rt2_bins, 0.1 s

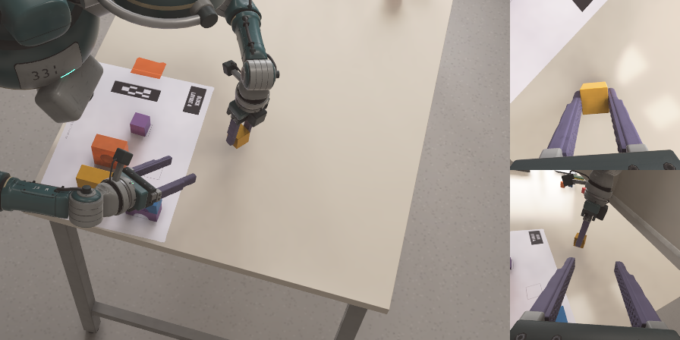R 353 149 960, -21 89 -41, 94 29 16, 58. L 263 341 835, -10 -9 -99, -18 98 -8, 34. Camera 1145 -219 2384, -43 30 -85, 49 87 6

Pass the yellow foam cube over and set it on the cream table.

0 128 128 128 128 128 128 71 126 131 121 130 128 128 255
